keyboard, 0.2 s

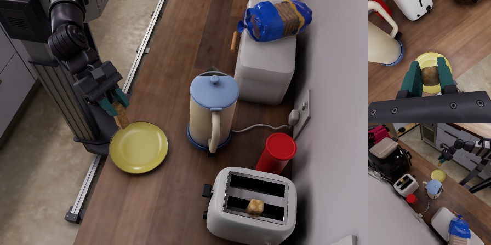R -167 619 434, 53 71 -47, -66 0 -75, 28. Base. Camera 878, 0 85 53, 100 0 0

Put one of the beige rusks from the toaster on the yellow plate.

> f21 x3
